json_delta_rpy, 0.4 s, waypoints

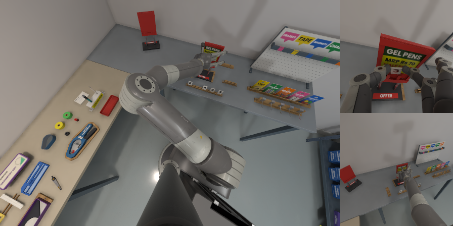R 697 284 220, 92 -6 -38, 5 -96 27, 28, tips 0 -27 176, 30 106 171, 0 25 178, -30 106 171. Base. Camera -11 185 816, 31 18 -93, 50 -87 0

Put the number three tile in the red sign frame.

{"arm": {"position": {"x": 2.7, "y": -9.8, "z": -3.8}, "rotation": {"roll": 11.9, "pitch": 2.7, "yaw": 3.2}, "grip": 0.09, "thumb": {"thumb_x": 0.0, "thumb_y": 3.7, "thumb_z": -0.8}, "index": {"index_x": 0.0, "index_y": 0.4, "index_z": -0.4}, "middle": {"middle_x": 0.0, "middle_y": -6.7, "middle_z": -1.9}, "ring": {"ring_x": 0.0, "ring_y": 0.6, "ring_z": -0.3}}, "base": {"forward": 0.1, "left": 0.0, "turn_left": 0.0}}
